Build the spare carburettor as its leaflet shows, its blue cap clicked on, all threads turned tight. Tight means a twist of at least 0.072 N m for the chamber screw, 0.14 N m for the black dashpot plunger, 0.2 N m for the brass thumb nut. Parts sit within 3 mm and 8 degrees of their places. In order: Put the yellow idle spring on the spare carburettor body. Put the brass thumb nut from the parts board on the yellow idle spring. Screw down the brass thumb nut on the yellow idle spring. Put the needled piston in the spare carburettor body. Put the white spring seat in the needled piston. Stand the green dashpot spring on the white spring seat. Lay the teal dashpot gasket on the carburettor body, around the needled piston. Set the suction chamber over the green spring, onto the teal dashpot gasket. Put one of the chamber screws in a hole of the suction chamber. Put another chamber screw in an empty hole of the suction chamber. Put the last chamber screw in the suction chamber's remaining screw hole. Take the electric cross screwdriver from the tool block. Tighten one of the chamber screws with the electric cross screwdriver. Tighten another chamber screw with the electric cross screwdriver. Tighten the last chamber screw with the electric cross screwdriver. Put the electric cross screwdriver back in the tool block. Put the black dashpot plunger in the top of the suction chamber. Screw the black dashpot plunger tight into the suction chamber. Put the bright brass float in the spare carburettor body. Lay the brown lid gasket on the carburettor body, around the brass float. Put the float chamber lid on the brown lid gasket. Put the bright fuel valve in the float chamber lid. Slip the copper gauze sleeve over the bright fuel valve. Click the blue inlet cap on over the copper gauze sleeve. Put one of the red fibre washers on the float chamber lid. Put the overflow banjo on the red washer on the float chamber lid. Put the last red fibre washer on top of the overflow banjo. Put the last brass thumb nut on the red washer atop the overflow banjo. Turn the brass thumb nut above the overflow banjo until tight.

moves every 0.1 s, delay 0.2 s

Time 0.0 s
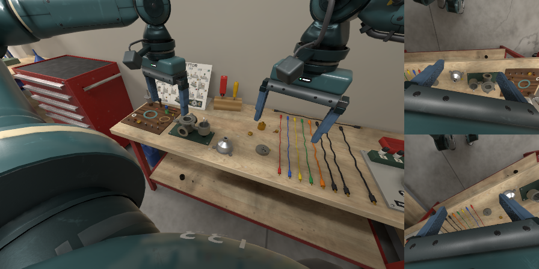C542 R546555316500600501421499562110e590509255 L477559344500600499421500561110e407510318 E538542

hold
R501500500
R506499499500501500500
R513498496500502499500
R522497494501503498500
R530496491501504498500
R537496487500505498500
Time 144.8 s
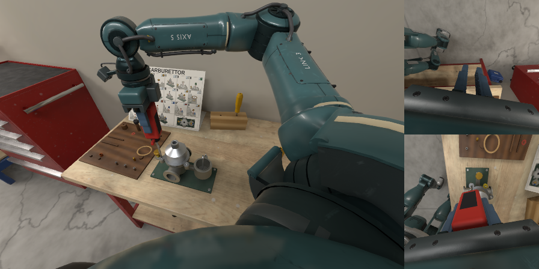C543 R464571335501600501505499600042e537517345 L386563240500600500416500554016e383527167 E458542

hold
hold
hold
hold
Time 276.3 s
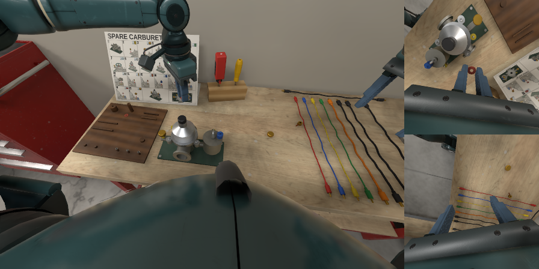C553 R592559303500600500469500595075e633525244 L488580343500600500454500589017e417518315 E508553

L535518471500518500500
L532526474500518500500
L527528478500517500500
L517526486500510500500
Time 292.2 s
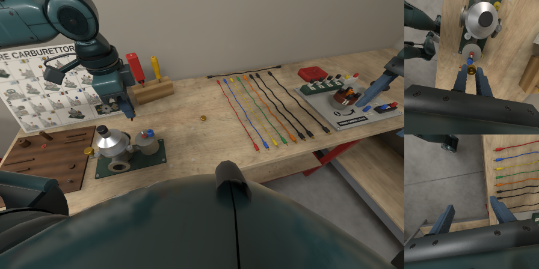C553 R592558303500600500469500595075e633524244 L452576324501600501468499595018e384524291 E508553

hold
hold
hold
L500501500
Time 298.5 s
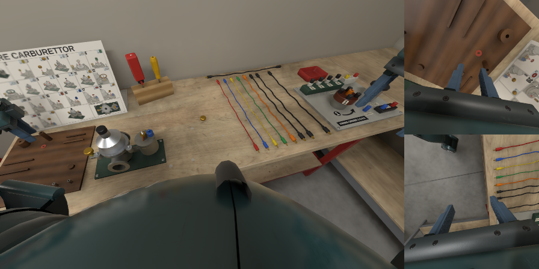C553 R592558303500600500469500595075e633524244 L347614331500600500445500583033e369540261 E508553

L500513500
hold
hold
hold
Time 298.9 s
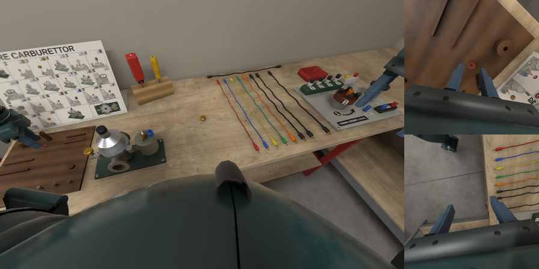C553 R592558303500600500469500595075e633524244 L343624331500600500444500583033e370540267 E508553

hold
hold
L500506500
L500512501
L500514501
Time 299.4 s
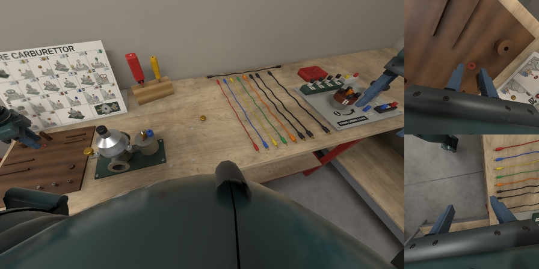C553 R592558303500600500469500595075e633525244 L343624332500600500444500583033e370540267 E508553

L500513501
L499508500
hold
hold
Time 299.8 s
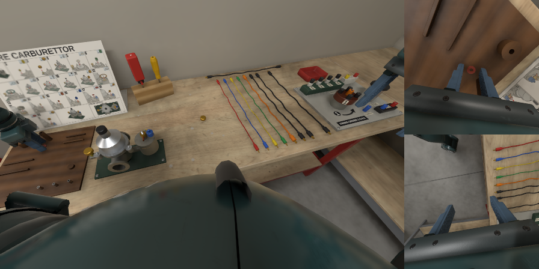C553 R592558303500600500469500595075e633525244 L343630332500600500444500583033e371541270 E508553

L500501500500500499481
hold
hold
hold
hold
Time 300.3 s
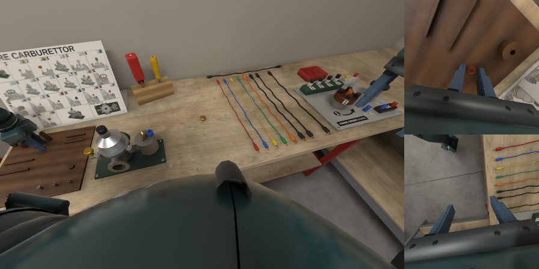C553 R592559303500600500469500595075e632525244 L343630332501600500444501583022e371541271 E508553

L500501500
L500501500500500501497
hold
hold
hold
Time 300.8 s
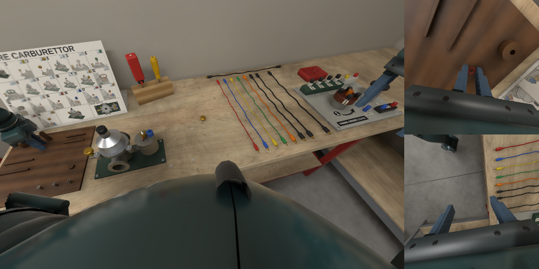C553 R592559303500600500469500595075e633525244 L343630332500600500444500583016e371541271 E508553

hold
L500491500
L502479500
L508466499501501499500
L517459499
L530462498500501500500
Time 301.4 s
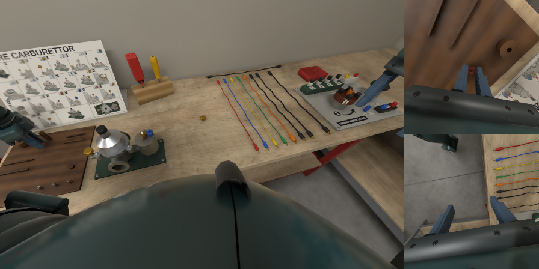C553 R592558303500600500469500595075e633524244 L343626332500600500444500583016e370540268 E508553

L541470497
L545474497499501500500
L547475497
L548476497500501499500
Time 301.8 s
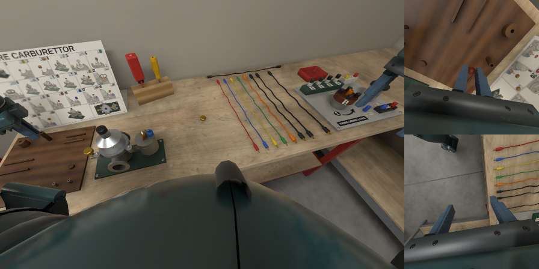C553 R592558303500600500469500595075e633524244 L355610331500600501445499584016e368540257 E508553

L547476497
L547476497499501499500
L548476498499502499500
L548476498
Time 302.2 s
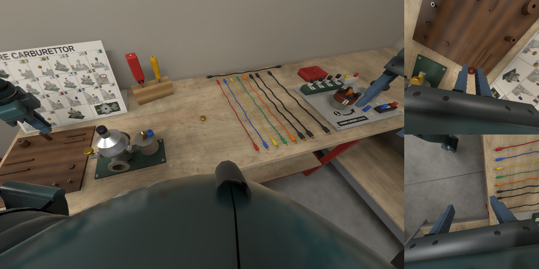C553 R592558303500600500469500595075e633524244 L375599329500600501446499584016e367540254 E508553

L548476497
L547476497500501499500
L548476498500502499500
L549480497
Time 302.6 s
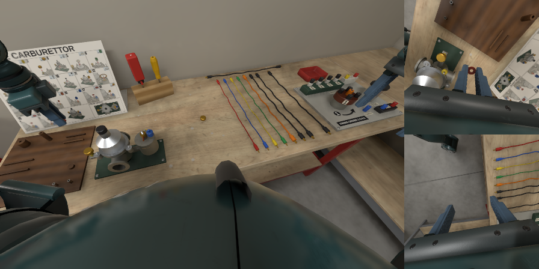C553 R592558303500600500469500595075e633524244 L396588328500600501447499585016e368539258 E508553

L550484497499501500500e508488527
L552490497e511484530
L552498497500501500500
L551507497500501499500
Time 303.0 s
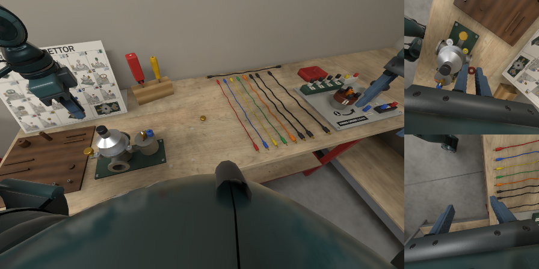C553 R592559303500600500469500595075e633525244 L417580327500600501449499586016e370536268 E508553

L550515497500501499500
L546524498500501499500
L540529499500501499500
L526528499500501499500
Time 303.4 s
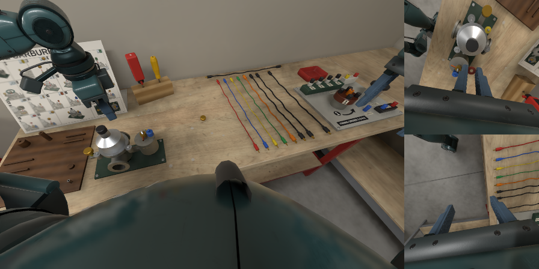C553 R592558303500600500469500595075e633524244 L440581325500600501450499587016e377530283 E508553

L512523499
L503513500
L500504500
hold
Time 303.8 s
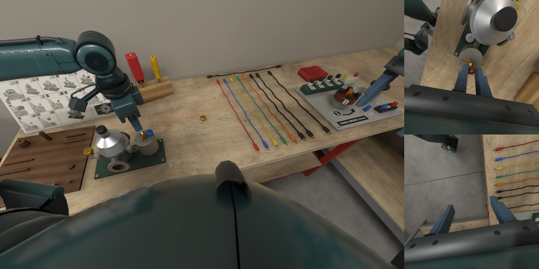C553 R592558303500600500469500595075e632524244 L452593324500600501451499587016e383531292 E508553

L500500500
L500501500
L500504500
L501507500
L501509500
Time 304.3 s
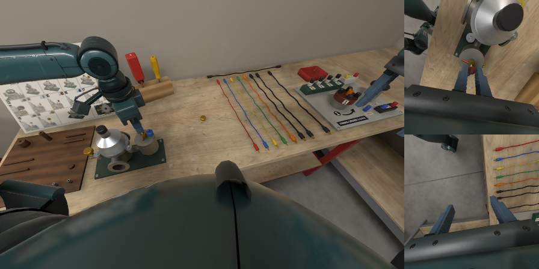C553 R592558303500600500469500595075e633524244 L452594324500600501451499587016e383531293 E508553

L500509501
L499510500
L500511500
L500507500
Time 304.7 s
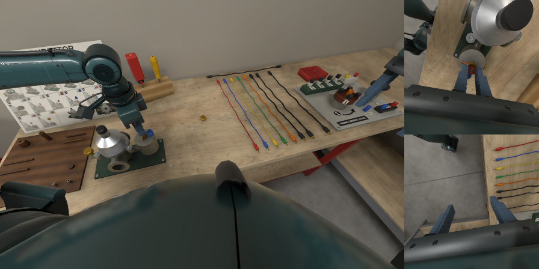C553 R592558303500600500469500595075e633524244 L452598324500600501451499587016e384532293 E508553

hold
hold
L500502500500500500509
Le500497500
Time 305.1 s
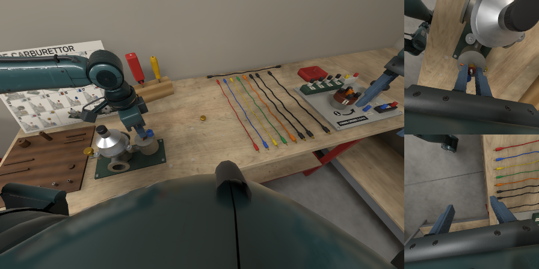C553 R592558303500600500469500595075e633524244 L452600325501600501451499587016e384533293 E508553

hold
L500500500
hold
hold
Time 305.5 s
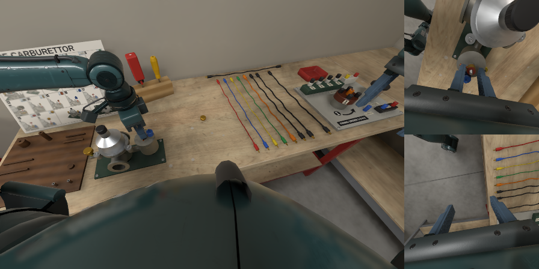C553 R592558303500600500469500595075e633524244 L452600324501600501451499587025e384532293 E508553

L500490500
L502479502500499500500
L511476510500492500500
L522480520500484500516
L532491528499479500500
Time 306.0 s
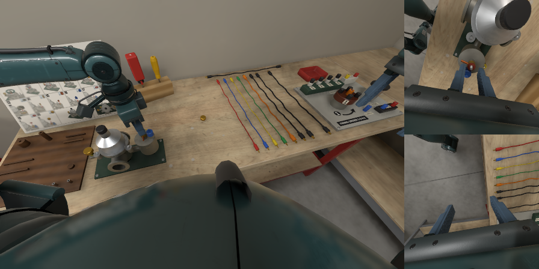C553 R592558303500600500469500595075e633524244 L453595325501600501449499586025e384531293 E508553

L536502532499477500500
L534510531500474500500e535498529
L530516527500470499500e533502524
L529522527500468499500e534506522
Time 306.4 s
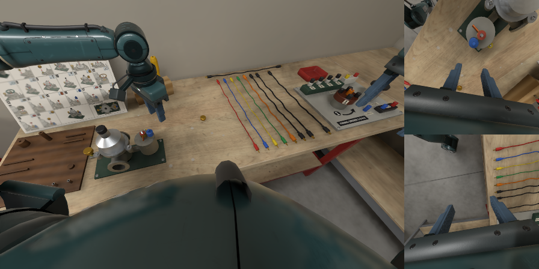C553 R592558303500600500469500595075e633524244 L467592337500600500425499566041e396528305 E508553

L532527530500468499500
L534528532500469500500
L534528531500470500500
L533528531500470499500
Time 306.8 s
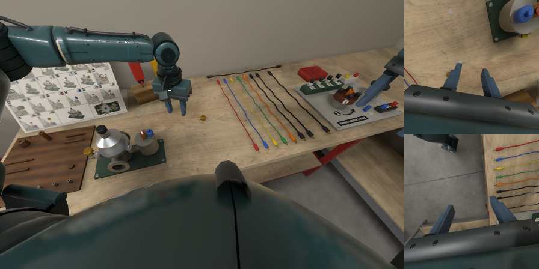C553 R592558303500600500469500595075e633524244 L480602350500600500403500524041e412531315 E508553

L532528531500469499500
L530526528500470500500
L526524524500474500500e543515504
L517524516501484500500
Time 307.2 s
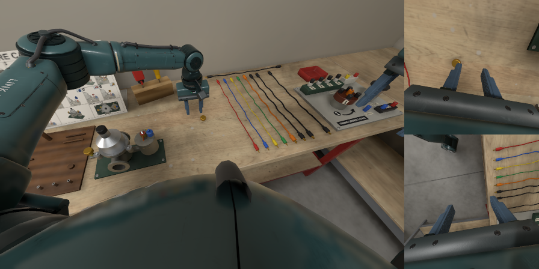C553 R592558303500600500469500595075e633524244 L495614363500600499402500478041e432539322 E508553

L507522509501494500500
L501514504
hold
L500501500
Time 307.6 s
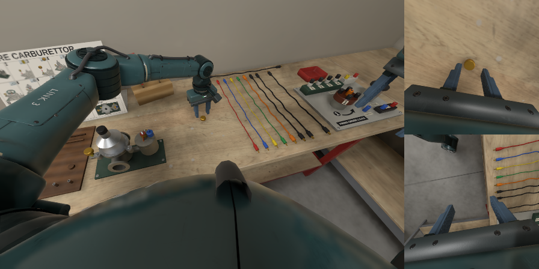C553 R592559303500600500469500595075e633525244 L501624369500600499409499459041e446546323 E508553

hold
hold
hold
L501502500500495500500
L501504500500490500500
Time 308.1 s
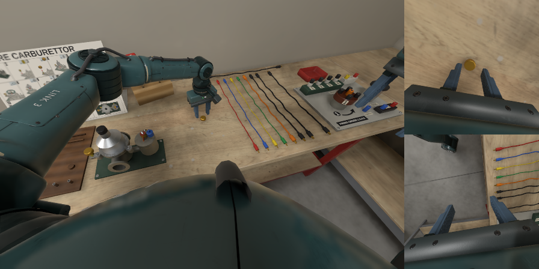C553 R592559303500600500469500595075e633525244 L501624369500600500409500459041e446547323 E508553

L502506500500484500500
L502508501500481500500
L502510501500487500500
L501511500500495500460
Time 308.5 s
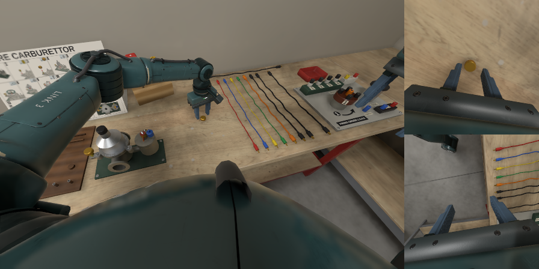C553 R592559303500600500469500595075e633525244 L502626369500600500415500447041e447548323 E508553

L500508500
hold
hold
hold
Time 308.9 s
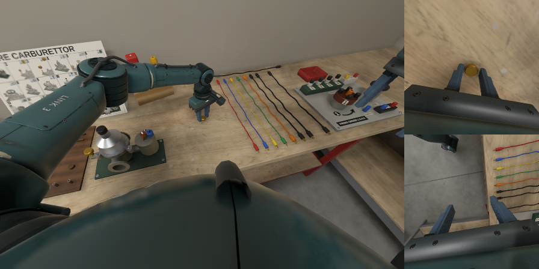C553 R592559303500600500469500595075e633525244 L502630369500600500423500437028e448551322 E508553

hold
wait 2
L499490499
L497480498
L490472492500496499500e478479503
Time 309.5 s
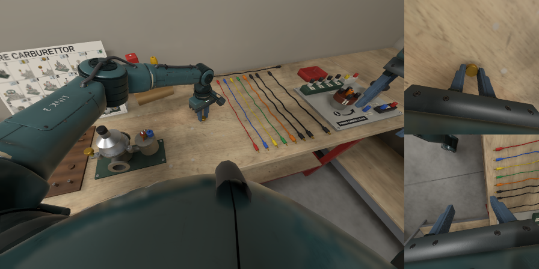C553 R592559303500600500469500595075e633525244 L502630369500600500422500437025e448551322 E508553

L482469484500491499500e467474502
L475468477499487500500
L471469472499485500500
L469470471499485500500
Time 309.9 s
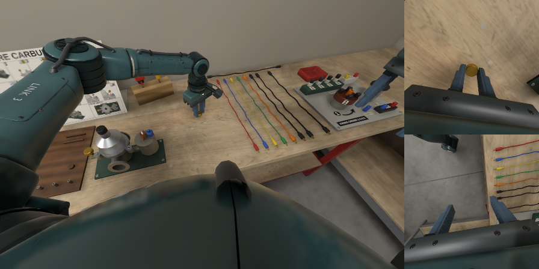C553 R592559303500600500469500595075e633524244 L496617364500600501428501430025e439542323 E508553

L468470471499485500500
L468470472499485500500
L468470472499485500500e461480481
L469470471499483500500
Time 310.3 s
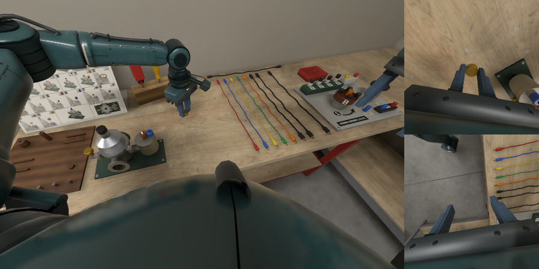C553 R592558303500600500469500595075e633524244 L483604352501600501446501416025e419533319 E508553

L468471470499482501500
L466476469499483501500
L464482468499485500500
L463491468499486500500
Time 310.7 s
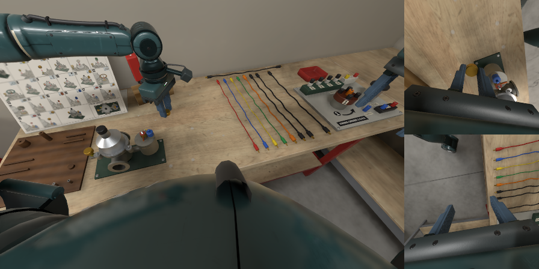C553 R592559303500600500469500595075e633525244 L469592340500600501468501405025e403525310 E508553

L465498469499486500500
L476507478499491500500
L488513488
L495511496500499501500e498501497
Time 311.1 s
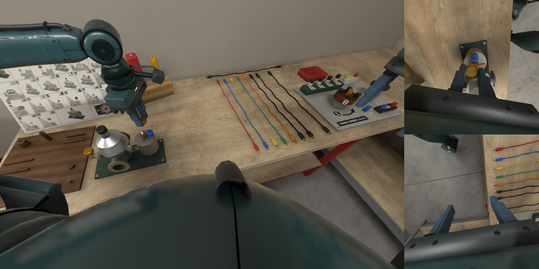C553 R592558303500600500469500595075e633525244 L454589326501600500488500401025e387526296 E508553

hold
hold
hold
L500505500
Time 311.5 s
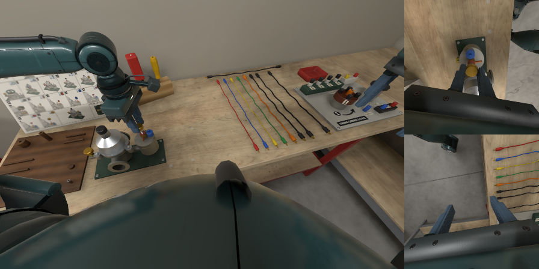C553 R592558303500600500469500595075e633524244 L452592324500600500490500401025e384527293 E508553

L500510500
L500511500
L500509500
L500505500499500500500
hold
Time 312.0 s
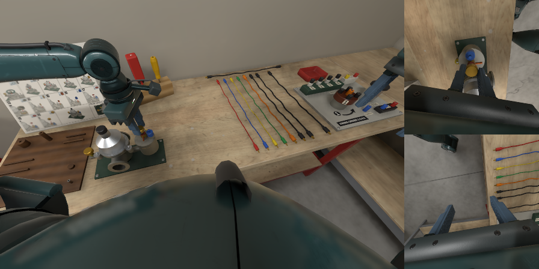C553 R592558303500600500469500595075e633524244 L452595324500600500490500401025e384529293 E508553

L499501500
hold
L499501500500504500500
L499501500500522500500
L499501500500542500500
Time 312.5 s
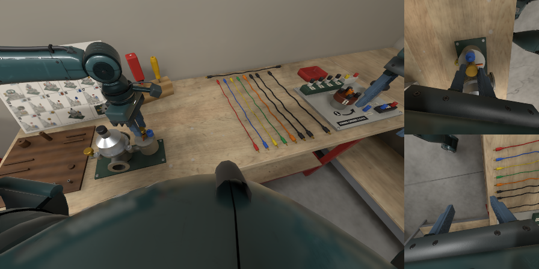C553 R592559303500600500469500595075e632524244 L452597325500600500490500401025e384529293 E508553

L499501500501551500500e501498500
L499501500501553500500
L499501500501554500500
L499501500501554500500
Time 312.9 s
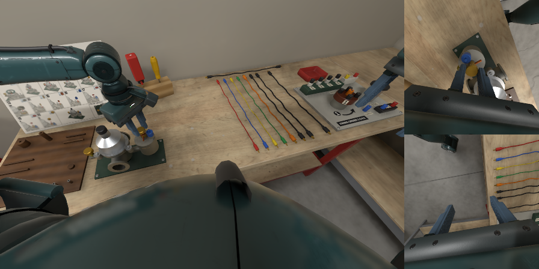C553 R592559303500600500469500595075e632525244 L452596325501600499442500419025e384529293 E508553

L499501500501553500500
L499501500501553500500e500500500
L499501500501553500500
L499501499501553500500
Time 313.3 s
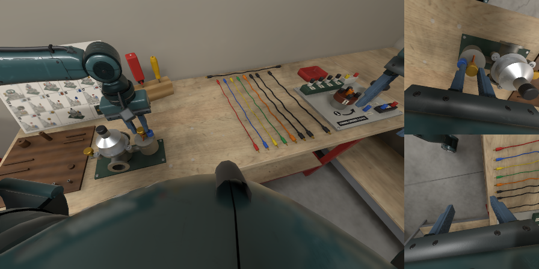C553 R592558303500600500469500595075e632524244 L452597325501600499401501485025e384530293 E508553

L498501499501553500500e500499499
L498501500501554500500
L498501500501554501500
L498501500501553501500
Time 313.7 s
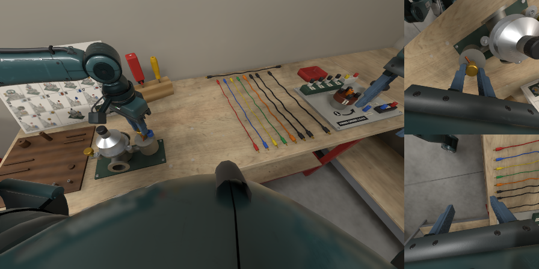C553 R592559303500600500469500595075e632525244 L452597325501600500420501560025e384530293 E508553

L498500500501553501500e500499500
L498500500501553501500
L498500500501553501500
L498500500501553500500e499500499
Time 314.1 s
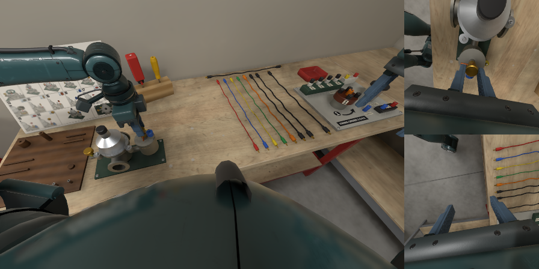C553 R592559303500600500469500595075e632524244 L452597324501600499487501599025e384530293 E508553

L498500500502553500500
L498500500502553500500
L498500500501554501500e500498500
L498500500501554500500
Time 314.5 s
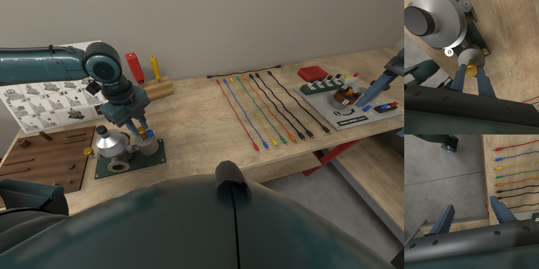C553 R592558303500600500469500595075e632524244 L452597324501600499561500579025e384530293 E508553

L498500500501553500500
L498500500501553500500
L498500500502553500500e500498499
L498500500502553500500
